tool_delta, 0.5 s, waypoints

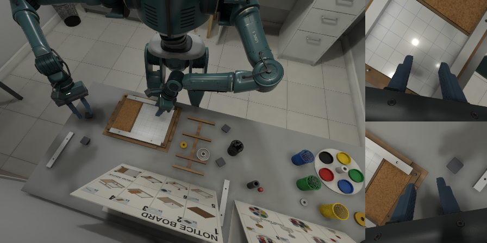R -395 623 353, 21 91 -37, -87 0 -50, 34. L -107 689 413, -42 91 -4, -9 0 100, 42. Base. Camera 775, 1 89 45, 100 -1 0

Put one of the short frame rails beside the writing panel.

R500500500500500500500 L395345452525501447500 B500500500
